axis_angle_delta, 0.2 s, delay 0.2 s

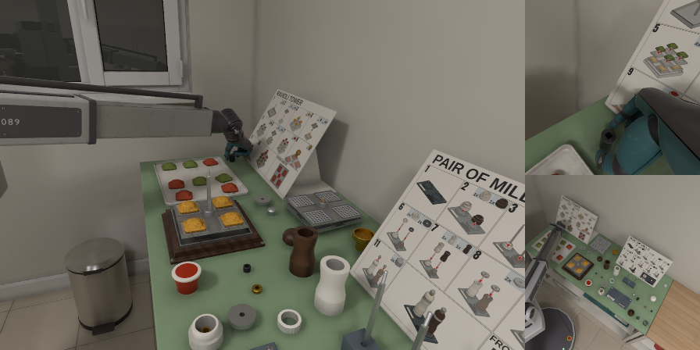R 610 700 23, -32 33 -89, 72 70 0, 19, tips 15 22 122, 15 74 123, 6 36 87, -9 32 78, -19 32 70. Base. Camera 651 -471 452, 6 92 -40, 100 -5 4

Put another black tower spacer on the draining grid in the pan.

position: 0.0 0.0 0.0; gripper: 1.0; thumb: 0.0 0.4 0.0; index: 0.1 -0.9 -0.1; middle: -0.1 0.0 0.0; ring: 0.0 0.0 0.0; little: 0.0 0.0 0.1
base: 0.0 0.0 0.0
